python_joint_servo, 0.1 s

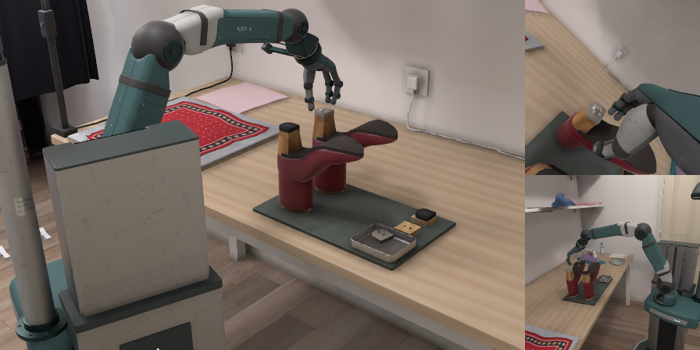R joints 74 20 81 43 -2, 244 -589 261, -3 0 -100, 31 -95 -1, 52, tips 15 13 124, 21 80 125, 4 80 125. Torso joints 490. Base. Camera -1161 279 852, 81 -40 -43, -46 -89 -4
arm.servo_j([1.290, 0.346, 1.413, 0.747, -0.039])
arm.gripper.move(0.052)
arm.move_thumb(0.015, 0.013, 0.124)
arm.move_index(0.021, 0.080, 0.125)
arm.move_middle(0.004, 0.080, 0.125)
torso.move(0.490)
base.move(0.000, 0.000, 0.000)

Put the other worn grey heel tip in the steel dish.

arm.servo_j([1.299, 0.437, 1.295, 0.764, -0.051])
